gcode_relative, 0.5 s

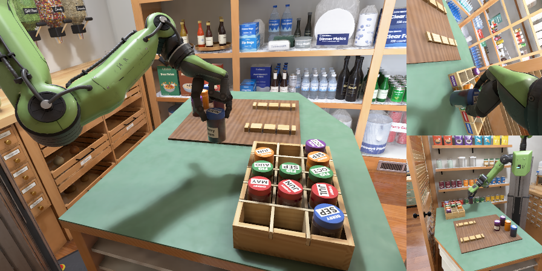R 436 -434 1064, -21 -42 -88, 90 -44 0, 24, tips 15 19 124, 16 72 125, 7 45 63, -10 43 56. Base. Camera 115 -877 1293, 48 75 -46, 82 -57 -8

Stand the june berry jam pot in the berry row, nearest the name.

G91 G1 X-20.8 Y-57.9 Z0.5 A-0.1 B-0.1 C-20.7 S8.9
